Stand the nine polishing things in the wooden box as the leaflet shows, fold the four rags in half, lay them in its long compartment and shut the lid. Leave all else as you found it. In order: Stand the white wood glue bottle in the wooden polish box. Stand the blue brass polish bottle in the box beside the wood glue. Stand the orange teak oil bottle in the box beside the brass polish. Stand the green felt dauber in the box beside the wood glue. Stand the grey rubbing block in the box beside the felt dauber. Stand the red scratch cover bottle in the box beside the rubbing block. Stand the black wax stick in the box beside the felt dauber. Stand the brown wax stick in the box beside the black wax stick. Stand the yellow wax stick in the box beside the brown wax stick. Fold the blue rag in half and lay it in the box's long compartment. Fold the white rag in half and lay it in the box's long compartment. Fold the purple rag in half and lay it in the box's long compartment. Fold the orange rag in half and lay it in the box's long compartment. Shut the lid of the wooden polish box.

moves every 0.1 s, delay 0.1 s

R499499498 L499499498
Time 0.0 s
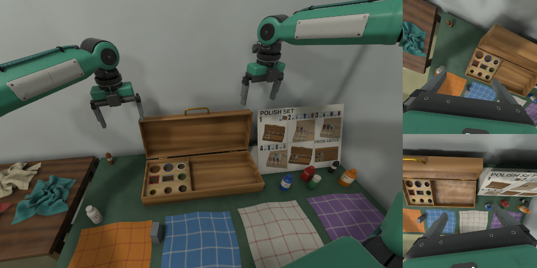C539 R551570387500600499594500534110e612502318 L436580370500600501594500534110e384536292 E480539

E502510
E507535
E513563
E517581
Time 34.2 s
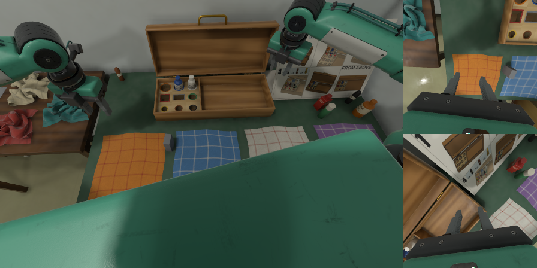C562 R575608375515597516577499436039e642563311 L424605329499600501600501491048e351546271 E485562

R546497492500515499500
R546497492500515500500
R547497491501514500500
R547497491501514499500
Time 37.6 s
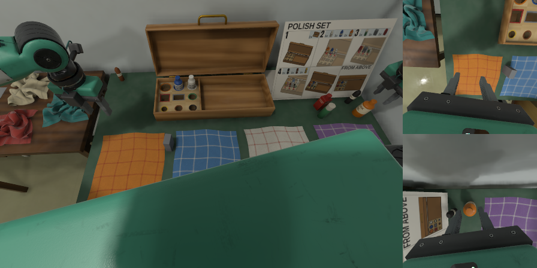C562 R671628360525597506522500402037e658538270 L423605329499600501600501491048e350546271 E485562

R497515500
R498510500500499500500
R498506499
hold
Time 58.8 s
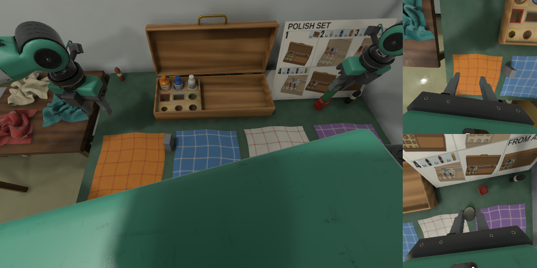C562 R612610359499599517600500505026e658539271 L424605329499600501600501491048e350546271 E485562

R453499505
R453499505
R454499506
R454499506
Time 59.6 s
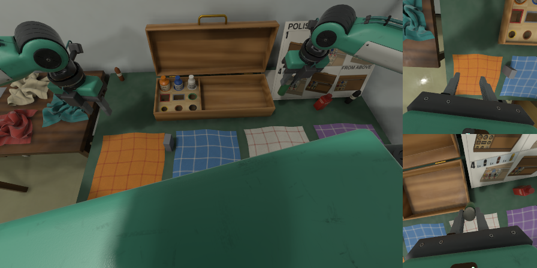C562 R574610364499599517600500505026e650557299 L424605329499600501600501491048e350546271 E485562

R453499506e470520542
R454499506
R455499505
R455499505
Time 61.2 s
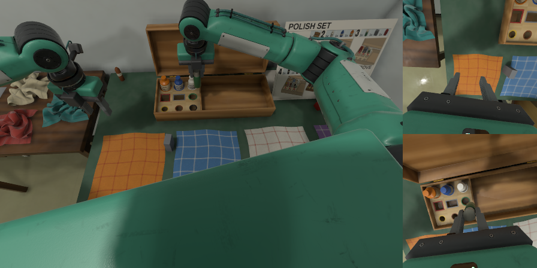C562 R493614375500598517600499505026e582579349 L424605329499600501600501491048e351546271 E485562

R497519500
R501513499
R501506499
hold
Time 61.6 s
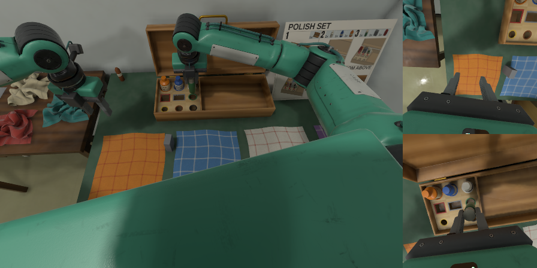C562 R491622375500598518600499505026e582581348 L424605329499600501600501491048e351546271 E485562

hold
R501499499
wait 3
R502500499
hold
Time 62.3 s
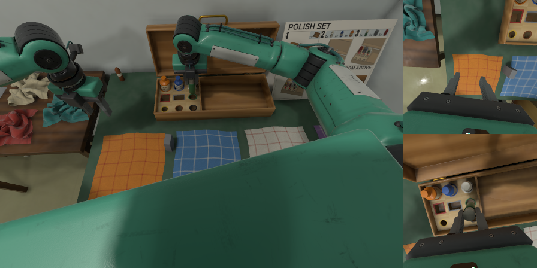C562 R491622375500598518600500505026e582581348 L424605329499600501600501491048e351546271 E485562

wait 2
R501500499
R501502499
R500504500
R500505500
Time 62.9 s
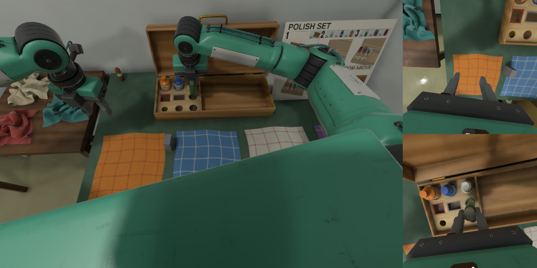C562 R491623375500598518600500505026e582582348 L424605329499600501600501491048e351546271 E485562

R501505499
R501505499
R501505499
R500505499
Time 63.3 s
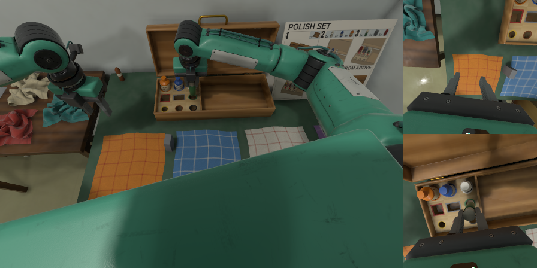C562 R491626375500598518600500505026e582583347 L424605329499600501600501491048e351546271 E485562

R500504500
R501504500
R501505499
R501505499
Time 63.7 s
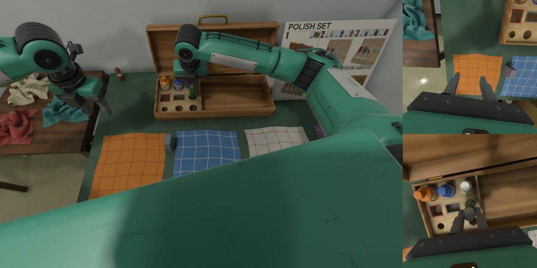C562 R491628375500598518600499505026e582584347 L424605329499600501600501491048e351546271 E485562

R500504499
R500504499
R501505499
R501505499
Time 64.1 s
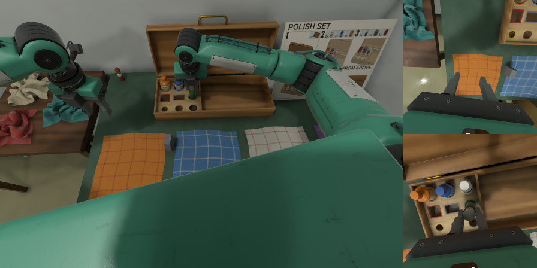C562 R491631375500598518600500505026e582585347 L424605329499600501600501491048e351546271 E485562

R501505499
R501505499
R501505499
R501505499
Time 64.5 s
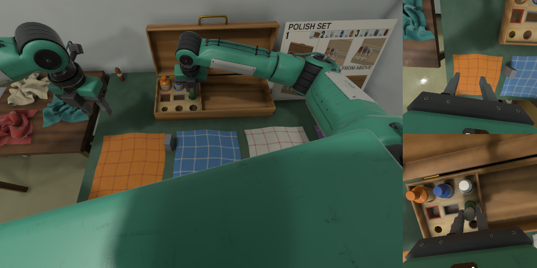C562 R491633375499598518600500505026e582587346 L424605329499600501600501491048e351546271 E485562

R501504499
R501504499
R501505499
R501505499
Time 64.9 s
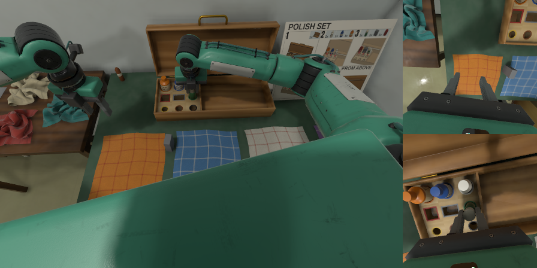C562 R491635375499598518600500505026e582587346 L424605329499600501600501491048e351546271 E485562

R501505499
R501504499
R501499499500500500500
hold
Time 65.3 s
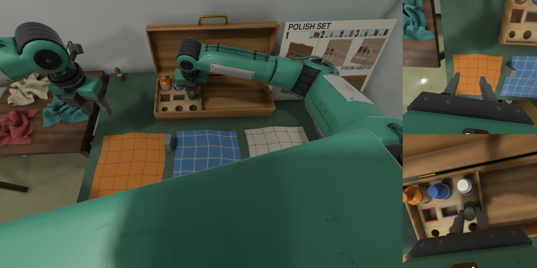C562 R491637376499598518600500505026e582588345 L424605329499600501600501491048e351546271 E485562

hold
hold
hold
hold
R501499499500500500511
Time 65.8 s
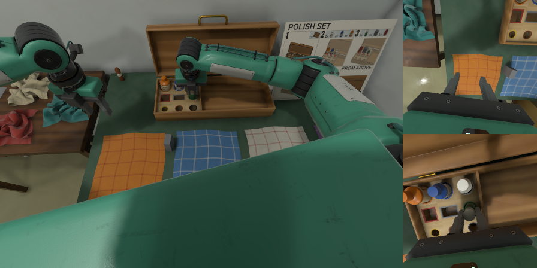C562 R491637375499598518600500505026e582588345 L424605329499600501600501491048e351546271 E485562

hold
R501499499500500499500
hold
hold
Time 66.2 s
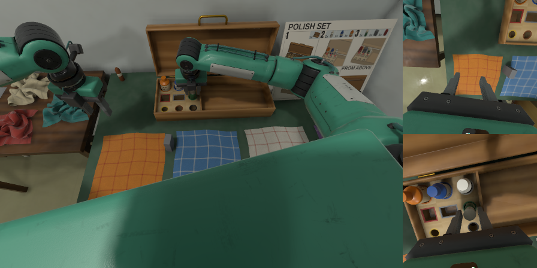C562 R491637375500598518600499505037e582588345 L424605329499600501600501491048e351546271 E485562

hold
hold
R501494499
R500487499
R500480499
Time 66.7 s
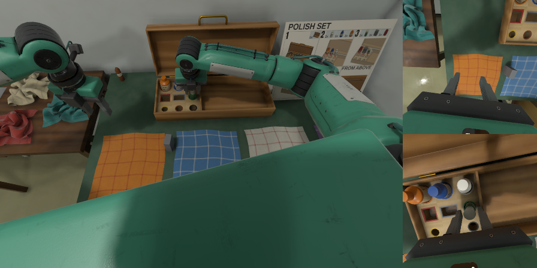C562 R491635375500598518600499505037e582587346 L424605329499600501600501491048e351546270 E485562

R501474499
R506466499
R513462499
R525469498
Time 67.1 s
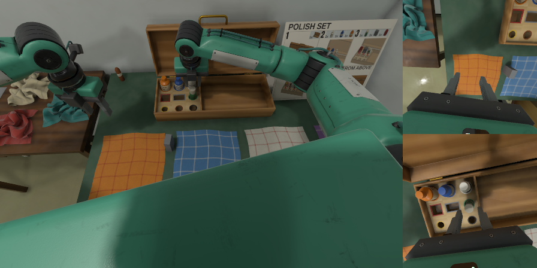C562 R494621375500598518600499505037e584582347 L424605329499600501600501491048e351546271 E485562

R536478497e532487495
R543488497
R546494498
R547497497499499500500
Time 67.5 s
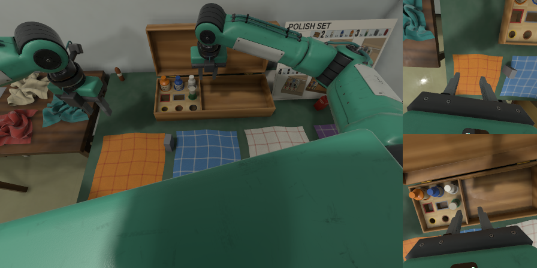C562 R509615375500598518600499505037e596578345 L424605329499600501600501491048e351546271 E485562

R546496497500498500503
R545496497500498500500
R546497497
R546497497500499500500
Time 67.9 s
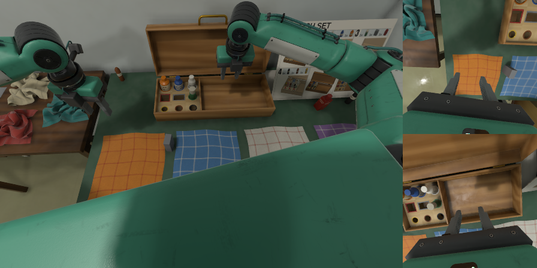C562 R529613374499598518600500508040e614575336 L424605329499600501600501491048e351546271 E485562

R546497497500498500503e537485473
R546496497
R546496496500499500500
R545496496500498500500
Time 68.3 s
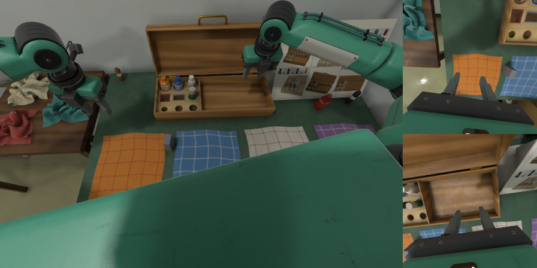C562 R552612373498598518600500510043e635568320 L424605329499600501600501491048e351546271 E485562

R545496497500498500504
R545496497500498500500
R545497497
R545496497500498500500
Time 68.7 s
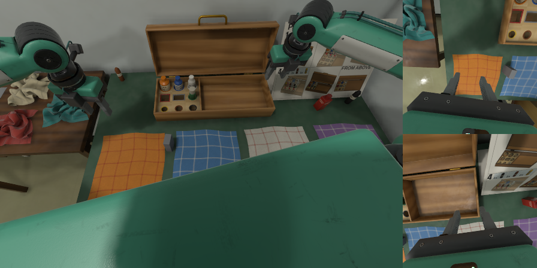C562 R569611372498598518599500513047e644562308 L424605329499600501600501491048e350546271 E485562

R546496497500498500503
R545496497500499500500
R545497496500499500500
R545496496
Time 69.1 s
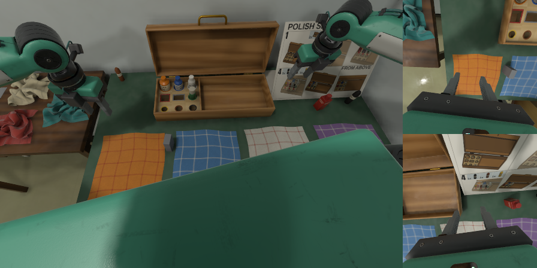C562 R589610371497598517599501515050e652553293 L424605329499600501600501491048e350546271 E485562

R545496497500499499500
R545496497500498499500
R545497497
R545500496
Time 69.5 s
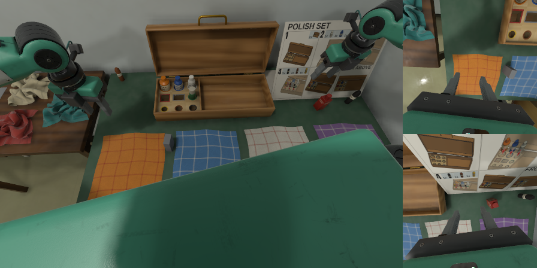C562 R612609370497598517598500518050e657542278 L424605329499600501600501491048e350546271 E485562

R543504496500500500500e503493484
R537514497e502498489
R529523498e500498498
R517527498
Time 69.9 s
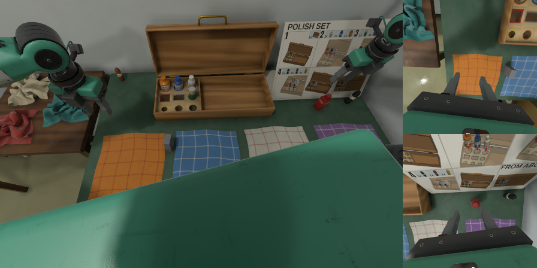C562 R629616369496598517598501518050e658540273 L423605329499600501600501491048e350547271 E485562

R507525499
R502519499
R500512498
R499506498
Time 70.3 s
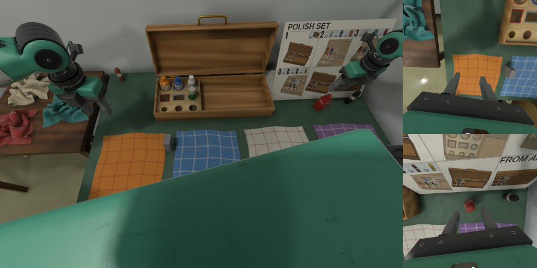C562 R631624369496599517598501518050e658540274 L423605329499600501600501491048e350547271 E485562

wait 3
R499498499
hold
R497497499
hold
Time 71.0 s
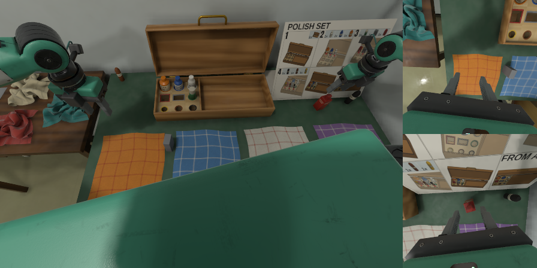C562 R631625369496598517598500518050e658540275 L423605329499600501600501491048e350547271 E485562

hold
hold
L504500498
L510500497
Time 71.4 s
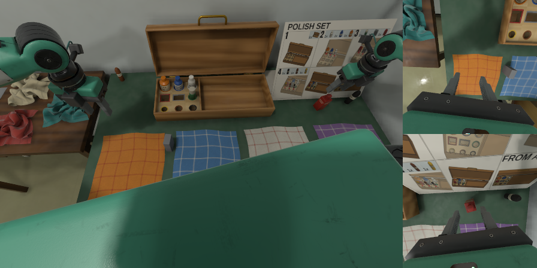C562 R630625369497598517598500518050e658540275 L424605329499600501600501491048e351547271 E485562

L516501496
L522502495501500500500
L529502494
L535502493502501500500
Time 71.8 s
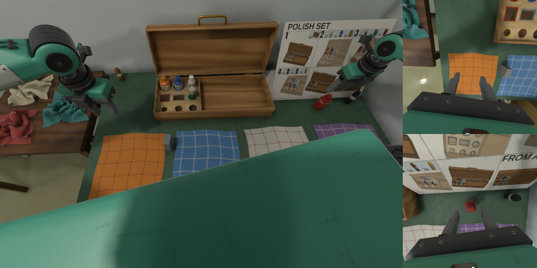C562 R630625369496598517598500518050e658541275 L431606328499600501600501491048e353547276 E485562

L538503493502501499500
L539503492502500499500e522502528
L540503492502500499500e524500529
L539504492502500499500
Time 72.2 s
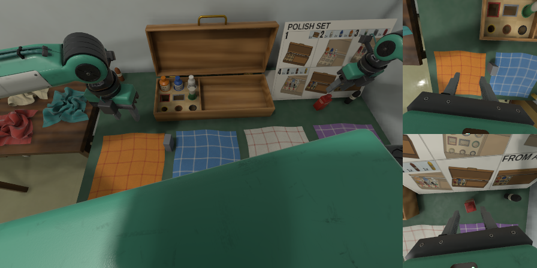C562 R630625369497598517598500518050e657541275 L447608325500600504600501490048e361548287 E485562

L538508492502500499500
L535514493502501500500
L528522494502501500500
L520528496502500499500
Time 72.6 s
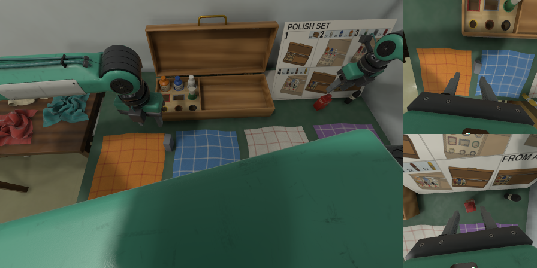C562 R630625369496598517598500518050e657540274 L466613322500600507599501490048e375553301 E485562

L510528497
L503524498e504513502
L501518498e502508501
L500512499501501500500
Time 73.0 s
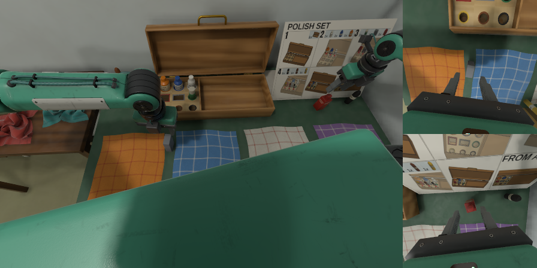C562 R630625369497598517598500518050e657540274 L470624321501600508599500490048e378558303 E485562

L499506499
L499501499
hold
hold
L499503499
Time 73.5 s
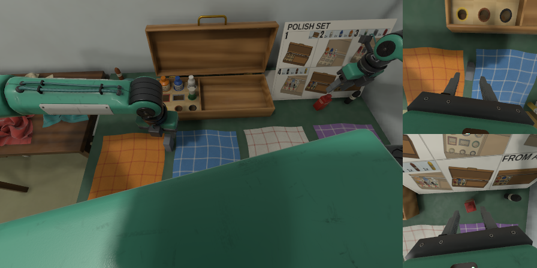C562 R630625369496598517598500518050e657540274 L470627321501600509599500489048e378560303 E485562

L500508499500500500496
L500514499
L500518498500499500495
L499520498
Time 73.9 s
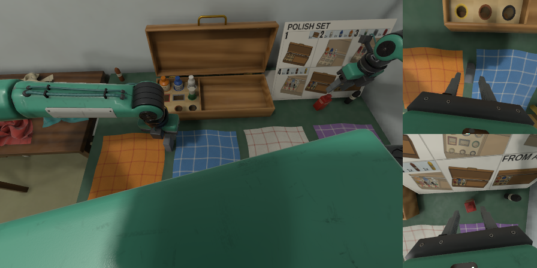C562 R630625369496598517598500518050e657540274 L470633321500600508599500490039e379564303 E485562

L500520499
L500515500
L499510498
L499505498
